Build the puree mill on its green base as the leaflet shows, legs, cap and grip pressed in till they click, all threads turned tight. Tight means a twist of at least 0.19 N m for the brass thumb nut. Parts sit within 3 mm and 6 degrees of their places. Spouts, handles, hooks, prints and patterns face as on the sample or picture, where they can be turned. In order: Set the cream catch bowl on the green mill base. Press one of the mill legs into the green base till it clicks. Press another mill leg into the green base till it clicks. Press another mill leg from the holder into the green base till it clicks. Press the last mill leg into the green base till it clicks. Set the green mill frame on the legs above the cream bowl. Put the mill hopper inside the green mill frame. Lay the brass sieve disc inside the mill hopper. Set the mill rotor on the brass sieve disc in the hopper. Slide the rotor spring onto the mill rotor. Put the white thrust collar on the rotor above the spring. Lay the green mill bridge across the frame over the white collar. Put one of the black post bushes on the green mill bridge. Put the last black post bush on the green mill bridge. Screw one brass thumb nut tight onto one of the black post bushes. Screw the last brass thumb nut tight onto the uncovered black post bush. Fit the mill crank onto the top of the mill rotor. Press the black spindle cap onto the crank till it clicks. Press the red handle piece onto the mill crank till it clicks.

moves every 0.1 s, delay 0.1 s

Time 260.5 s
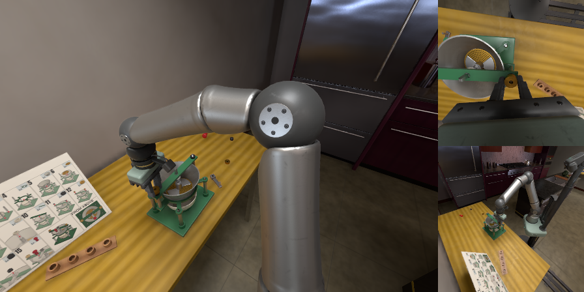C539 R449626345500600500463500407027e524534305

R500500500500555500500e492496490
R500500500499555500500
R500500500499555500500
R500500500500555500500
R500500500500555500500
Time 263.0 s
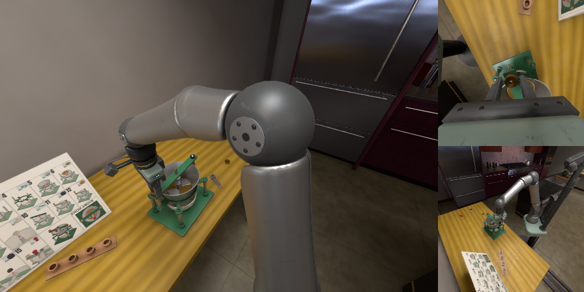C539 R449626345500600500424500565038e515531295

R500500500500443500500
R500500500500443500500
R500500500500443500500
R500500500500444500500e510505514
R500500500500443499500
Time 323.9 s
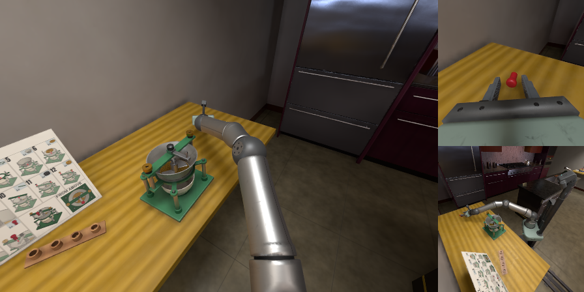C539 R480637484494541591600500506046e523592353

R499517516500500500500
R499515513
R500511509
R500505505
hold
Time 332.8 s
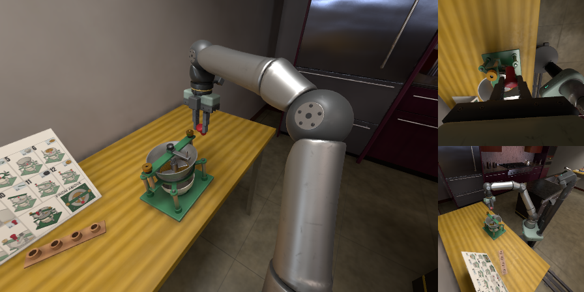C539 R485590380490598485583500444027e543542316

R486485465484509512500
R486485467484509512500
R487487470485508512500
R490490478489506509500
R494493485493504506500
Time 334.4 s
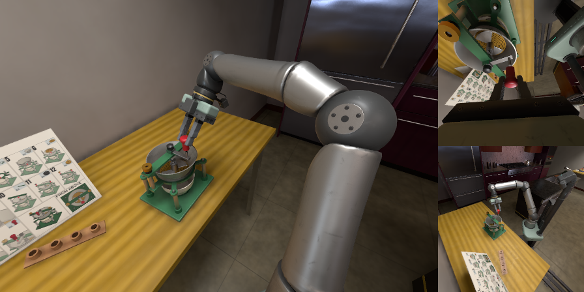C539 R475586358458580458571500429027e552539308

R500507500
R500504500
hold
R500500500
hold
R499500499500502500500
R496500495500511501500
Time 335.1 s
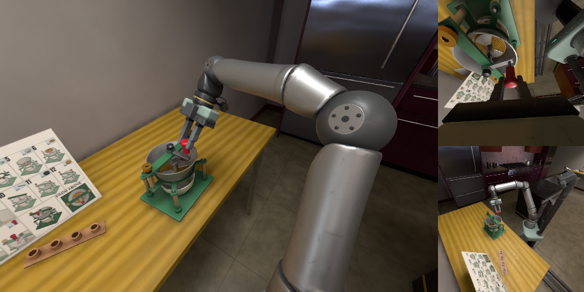C539 R475589358458580458571500429027e552539309

R492501491500521501500
R488501488500530500500
R485501488500534500500
R487501491500527500500
R491501496500518500500e476488467
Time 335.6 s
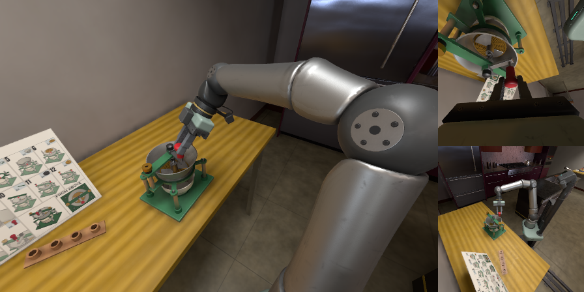C539 R470589353443580480535501406027e546528287

R493500499500513500500e475492474
R494503498499513499500e497497487
R492503498499513500500e528503499
R493499499500517501500e533504497
R485499498501527500500e521502487
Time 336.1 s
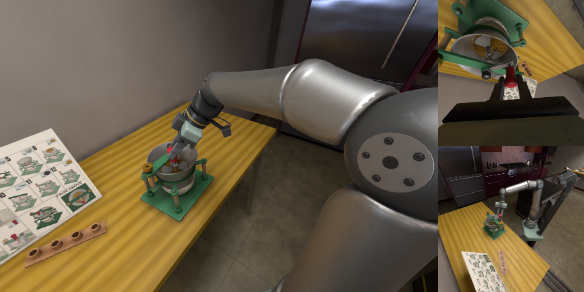C539 R466591351440580496505499400027e543525276

R479501499501535500500e505499479
R480500502500537500500
R481501504500535500500
R483502506500530501500
R488502505500523501500e485498497
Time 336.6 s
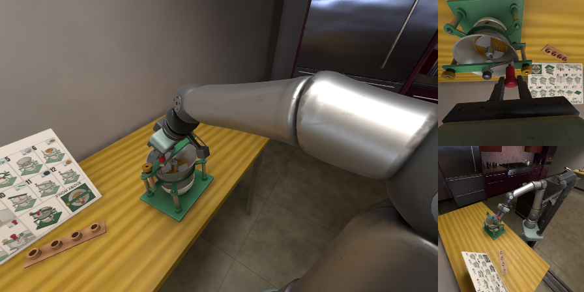C539 R456591352450580532447501416027e544524266

R494506503500513500500e493499502
R498510501e497500504
R499512501
R500514501
R499519501
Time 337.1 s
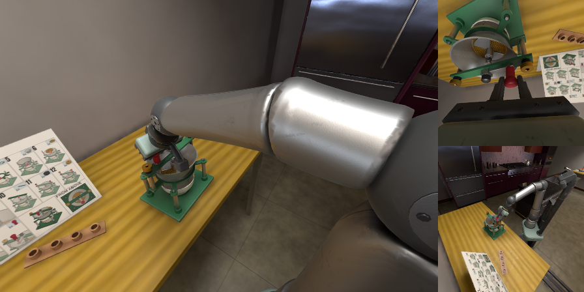C539 R453593354457579543429501429027e539524266

R499522502
hold
R499520501e493500505
R500515500e497501506
R501509499e500501505
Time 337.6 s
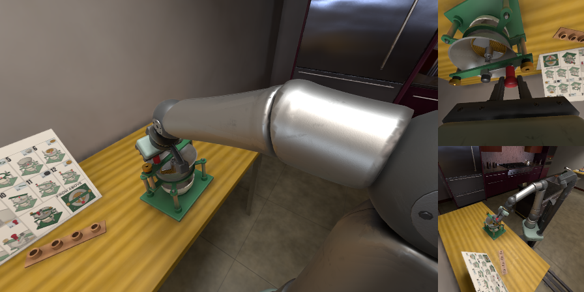C539 R452593355456578545429501429027e540524268

R501504499e500500504
R502501499e500500503
hold
hold
R505501497499491500500
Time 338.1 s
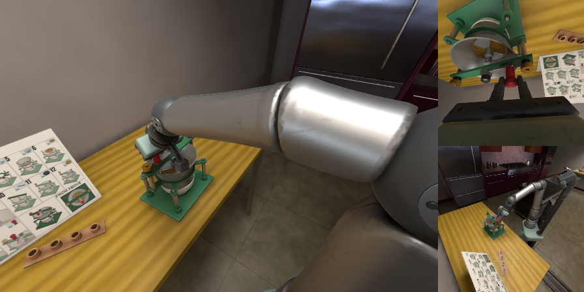C539 R453593354458579543429501429027e542524268

R510500494499480500500
R515500494499472500500
R517500495499468499500
R518500497499466500500
R518500499500466500500
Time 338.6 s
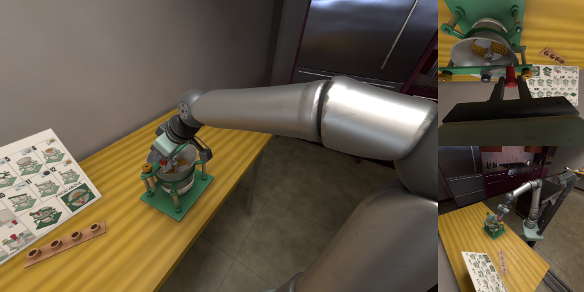C539 R459593351445580523462501407027e558529279

R519501501500466500500
R518501503500466500500
R518501507500466500500
R516501509500466499500
R515501511500466499500
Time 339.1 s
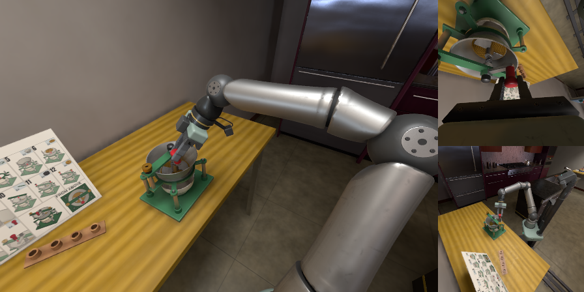C539 R468593352441579488521501402027e575549307

R513501512500467499500
R510501511500471499500
R507501510500478499500
R504501505500488499500
hold
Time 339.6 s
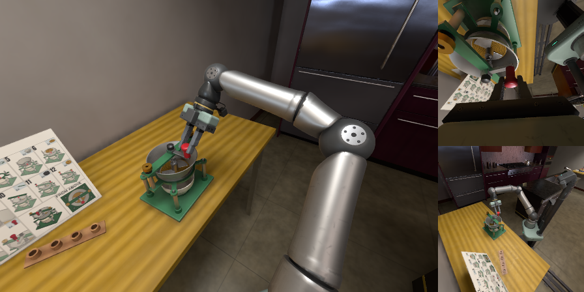C539 R475593358458579456573501431027e568563328

R499501497501505498500
R497501496501510498500
R498501497500508498500
R499501499
hold
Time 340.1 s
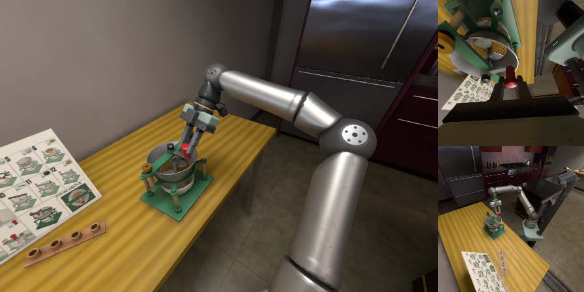C539 R475593358457579457572501430027e569562327

hold
R500501500500501499513
R500499500500500500500
R500489500
R500478499
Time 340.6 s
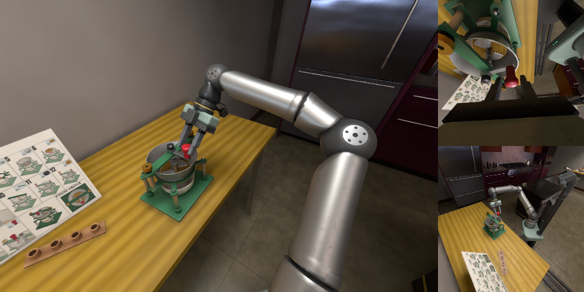C539 R475593358457579457572501431040e569562327

R500471499
R500468499500500500510
R503467493
R508468484500500500521
R513475475
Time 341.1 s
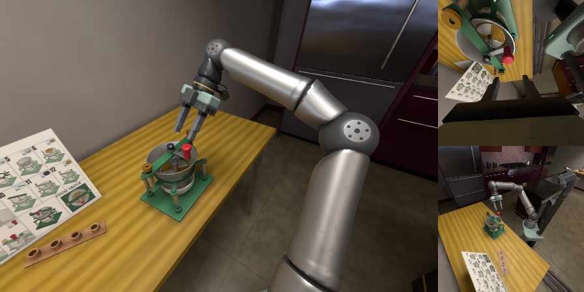C539 R476576355457579457572501430065e566556324

R516483469500500500509
R515489473
R510492481e512498488
R504496490
hold
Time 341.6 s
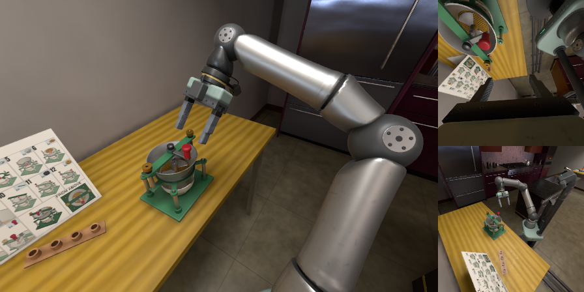C539 R483568342457580457572502430080e573551313

hold
hold
hold
hold
hold
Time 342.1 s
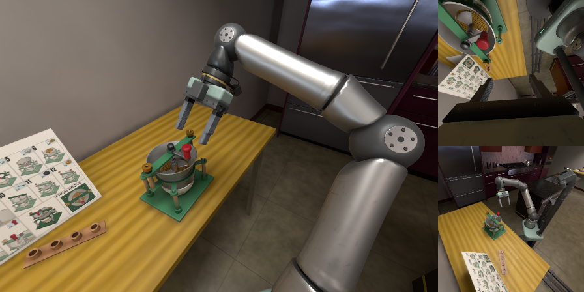C539 R483568342457579457572501431080e574552313

hold
hold
hold
hold
hold
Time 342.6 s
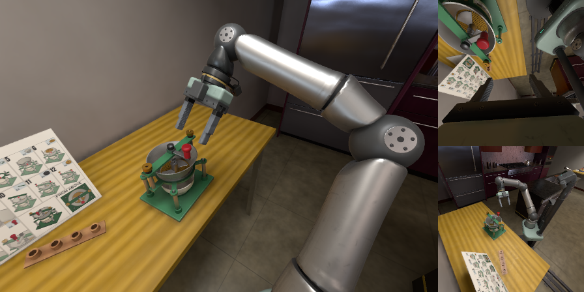C539 R483568342457579457572501431080e574552313

done
